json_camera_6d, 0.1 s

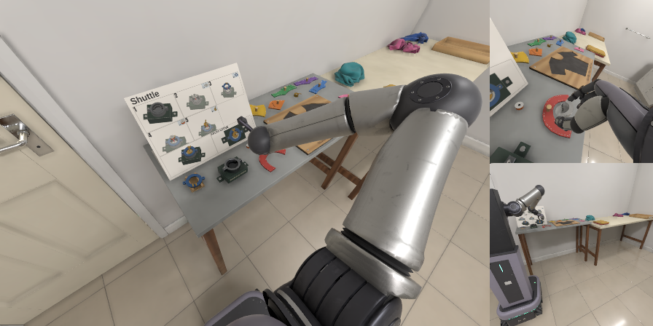R 76 -63 660, -24 24 94, 85 -41 32, 22, tips 13 16 104, 13 63 105, 5 37 58, -8 34 52. Base. Camera 1394, 0 -65 -76
{"arm": {"position": [0.076, -0.063, 0.660], "rotation": [-0.463, -0.880, 0.106, 0.853, -0.410, 0.322], "gripper": 0.022, "thumb": [0.013, 0.016, 0.104], "index": [0.013, 0.063, 0.105], "middle": [0.005, 0.037, 0.058], "ring": [-0.008, 0.034, 0.052]}, "base": [0.000, 0.000, 0.000]}

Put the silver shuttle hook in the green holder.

{"arm": {"position": [0.076, -0.063, 0.661], "rotation": [-0.463, -0.880, 0.105, 0.853, -0.410, 0.322], "gripper": 0.007, "thumb": [0.013, 0.019, 0.104], "index": [0.013, 0.060, 0.104], "middle": [0.005, 0.037, 0.059], "ring": [-0.008, 0.034, 0.051]}, "base": [-0.001, 0.043, 0.051]}
